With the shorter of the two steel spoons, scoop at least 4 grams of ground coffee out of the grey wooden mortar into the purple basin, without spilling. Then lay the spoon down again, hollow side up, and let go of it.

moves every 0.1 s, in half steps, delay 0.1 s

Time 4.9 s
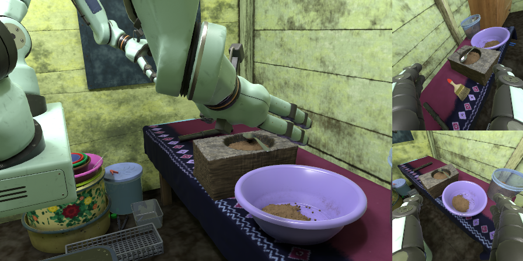C518 R523549395538551577589505454152t500408677i515590678m485590678e465431333 L475540546584546473454534418152t500592677i515409678m485409678e380432535

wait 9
R501500502
R503504516498498499500t500504500i500497500m500497500
R506510534495494497500t500507500i500493500m500493500
R512518561490488495500t500510500i500490500m500490500
R516524583485484492500t500510500i500490500m500490500
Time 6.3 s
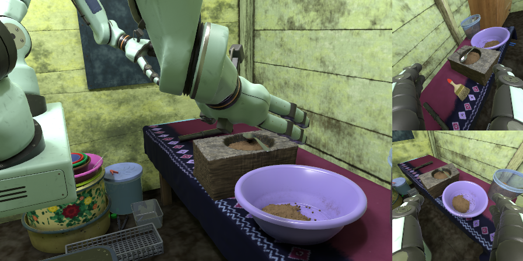C518 R524550398537552577589503455152t500412677i515587679m485587679e466432334 L475540546584546473454534418152t500592677i515409678m485409678e380432535

R519528599482482489500t500509500i500490500m500490500
R519528605482480489500t500507500i500490500m500490500
R517530608480480489500t500506499i500490499m500490499
R519530607480482489500t500506499i500490499m500490499
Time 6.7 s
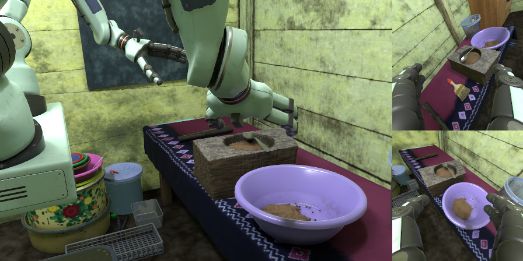C518 R527556417530558576595492468127t500424677i515573679m485573679e475435343 L475540546584546473455534418152t500592677i515409678m485409678e380432535

R520530609482482489500t500506500i500489500m500489500
R519530607482480489500t500507500i500489500m500489500
R521530606480480489500t500508500i500489500m500489500
R521528606480482489500t500509500i500489500m500489500
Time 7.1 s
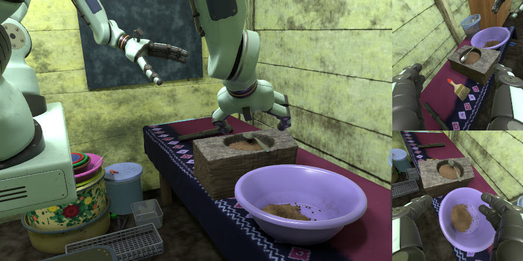C518 R531563440524566572597482484107t500431677i515560678m485560678e485439359 L475540546584547473455534418152t500592677i515409678m485409678e380432535

R519528607482482489500t500509500i500488499m500488499
R519528605482482489500t500509500i500488493m500488493e525534576
R517524593485484490500t500509500i500488488m500488488
R518520580487486491500t500509500i500489485m500489485e512528567
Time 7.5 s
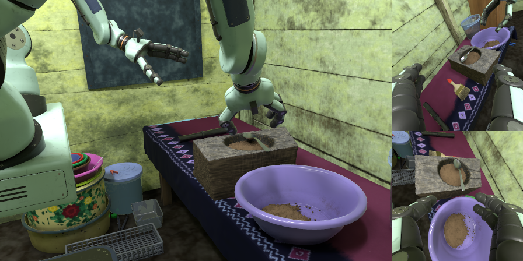C518 R535569462519573565596473501081t500442677i515546676m485546676e491446376 L475540546584546473455534418152t500592677i515409678m485409678e380432535

R517518576487486491500t500509497i500490489m500490489e494516593
R515520579487486491500t500510492i500490494m500490494e479514617
R516520581487486491500t500511487i500490498m500490498e471518621
R514518567487488491500t500510485i500494499m500494499e473520598
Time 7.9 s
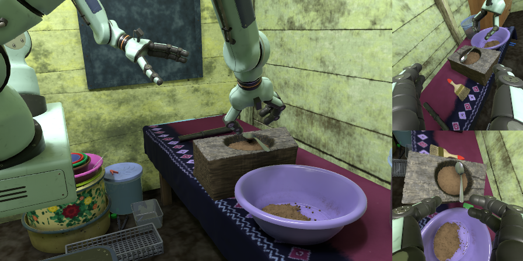C518 R538574479517578560594469515055t500454674i515532661m485532661e490451395 L475540546584546473455534418152t500592677i515409678m485409678e380432535

R510514549489492493500t500510489i500494499m500494499e479518571
R506508527t500509495e487512539
Rt500507499
Rt500506500
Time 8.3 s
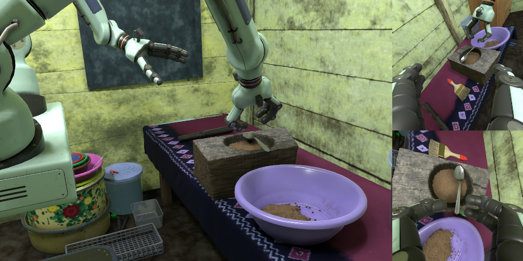C518 R540577490516582555591466523034t500468658i515524660m485524660e485454412 L475540546584546473455534418152t500592677i515409678m485409678e380432535

Rt500505500
Ri500499500m500499500
R500502500498500501500
R503508503492500502500t500501499i500498499m500498499
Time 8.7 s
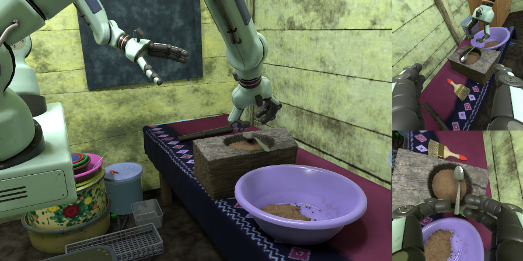C518 R540577490517581556591466523027t500474659i515523660m485523660e485454411 L475540546584546473454534418152t500592677i515409678m485409678e380432535

R506514507485500505500t500501500i500501500m500501500
R511522509477502507500i500501500m500501500e454528591
R515526510469502509500e454546597
R515530510465504510500
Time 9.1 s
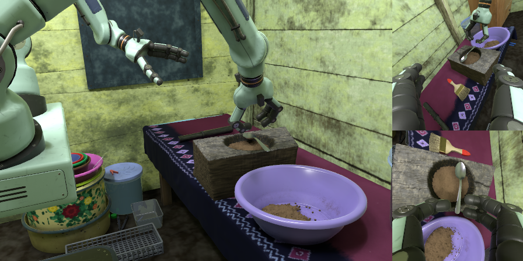C518 R542580491514587547592471526025t500475658i515523660m485523660e479457424 L475540546584546473455534418152t500592677i515409678m485409678e380432535

R515532510464504511500
R516532512463502509500
R517530509465502508500
R513528509471502509500
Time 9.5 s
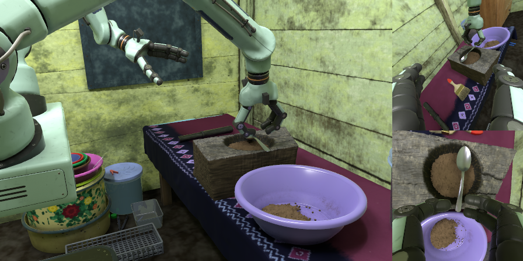C518 R545587493507597523595486529025t500475659i515523660m485523660e473473441 L475540546584546473455534418152t500592677i515409678m485409678e380432535

R511524507475502507500
R511524507479502506500
R508526506483502505500
R505528503488502503500
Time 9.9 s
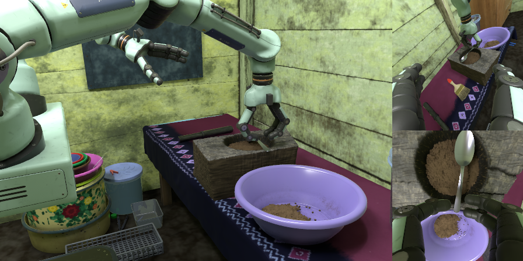C518 R547592494502600504596497529025t500475659i515523660m485523660e475493446 L475540546584546473455534418152t500592677i515409678m485409678e380432535

R502524501
R500518500498500501500
R501512502
R500508500
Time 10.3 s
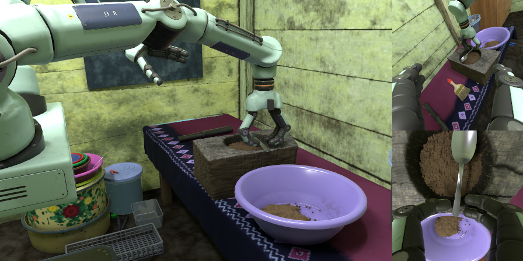C518 R548597494500600498596500529025t500475659i515523660m485523660e479503445 L475540546584546473454534418152t500592677i515409678m485409678e380432535

hold
R500500500
hold
hold
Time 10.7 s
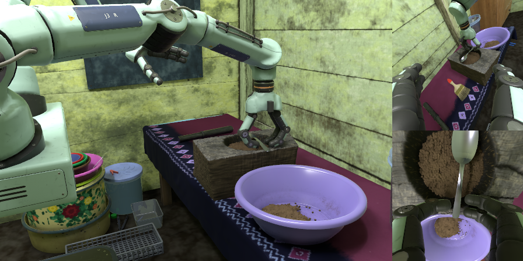C518 R548598494500600498596500529025t500475659i515523660m485523660e479504445 L475540546584546473454534418152t500592677i515409678m485409678e380432535

Rt500502500i500499500m500499500
Rt500505500i500496500m500496500
hold
Rt500504500i500496500m500496500
Rt500503500i500496500m500496500
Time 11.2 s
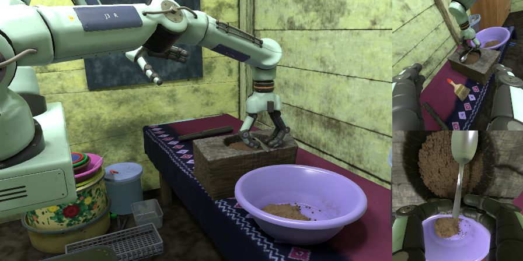C518 R548598494500600498596500529019t500479659i515520660m485520660e479504445 L475540546584546473454534418152t500592677i515409678m485409678e380432535

Rt500503500i500496500m500496500
Rt500503500i500496501m500496501
Rt500503500i500496501m500496501
Rt500504500i500495500m500495500
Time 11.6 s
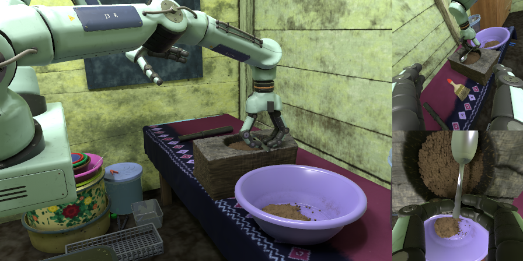C518 R548598494500600498596500529011t500483659i515516660m485516660e479504445 L475540546584546473454534418152t500592677i515409678m485409678e380432535

Rt500499500i500500499m500495500
Rt500500499i500498499m500499499
Rt500503497i500497498m500498498
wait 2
R500498500502500499500t500503499
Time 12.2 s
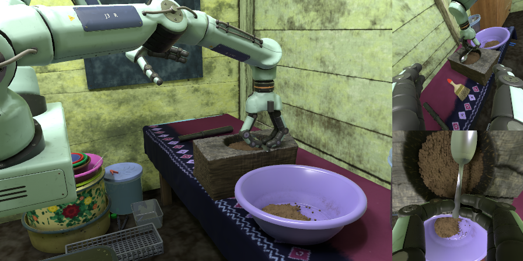C518 R548598494500600498596500529008t500483658i515514660m485513660e479504445 L475540546584546473454534418152t500592677i515409678m485409678e380432535

R500494500504500501500
R500490500507500502500t500502500
R501486498507500502500
R501482498509500502500i500498499m500498499
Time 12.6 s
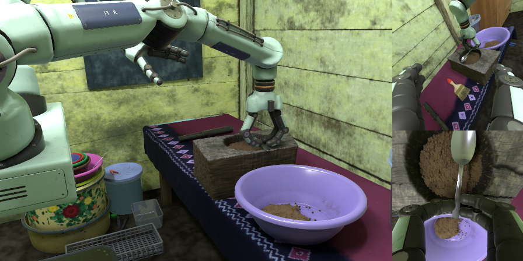C518 R548597494499600501596500529007t500484658i515513660m485513660e479501445 L475540546584546473454534418152t500592677i515409678m485409678e380432535

R499478496509500502500t500502499i500498499m500497499
R496478487
R495478476502502499500
R494478460498504499500m500498499
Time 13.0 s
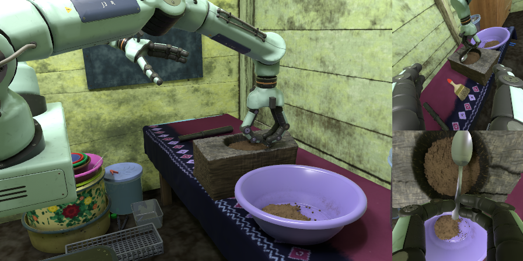C518 R548593493499600506596500529006t500484658i515513659m485513660e478493444 L475540546584546473454534418152t500592677i515409678m485409678e380432535

R493476448491504497500
R491476442488504495500e467456510
R489476441486506494500
R489476443486506496500
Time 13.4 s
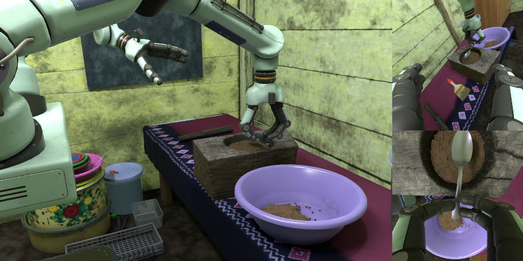C518 R546589483501600502596498526006t500484658i515513659m485513660e473483445 L475540546584546473454534418152t500592677i515409678m485409678e380432535

R491476448488504495500
R494482460491504497500
R496490472493502498500
R498496486
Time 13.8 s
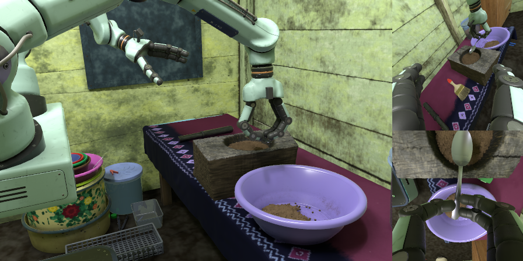C518 R544584472505600494597497523006t500484658i515513659m485513660e468475446 L475540546584546473454534418152t500592677i515409678m485409678e380432535

R499498496498500501500
R500498500
hold
hold
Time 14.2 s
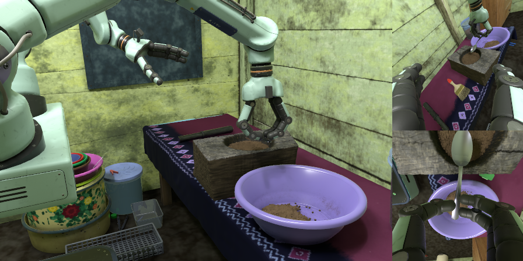C518 R544584470505600493597497523006t500484658i515513659m485513660e467475446 L475540546584546473454534418152t500592677i515409678m485409678e380432535

R500496500495500497500
R498490501489502493500
R496482501480502489500
R494478502475502485500
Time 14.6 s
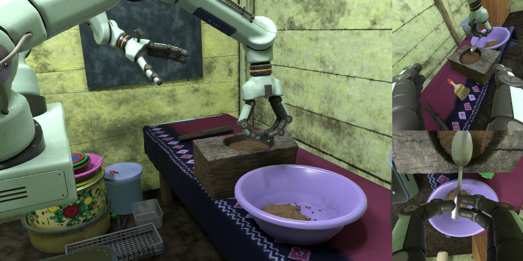C518 R544583470507599489597496522006t500484658i515513659m485513660e465475448 L475540546584546473454534418152t500592677i515409678m485409678e380432535

R495480504470502484500
R494488508470502484500
R496502507471502488500
R498514507475500493500
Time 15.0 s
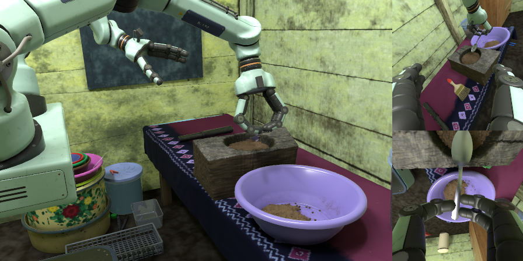C518 R543579471517594470597489522006t500484658i515513659m485513660e457482455 L475540546584546473454534418152t500592677i515409678m485409678e380432535

R499518504482500497500
R499516502489500497500
hold
hold
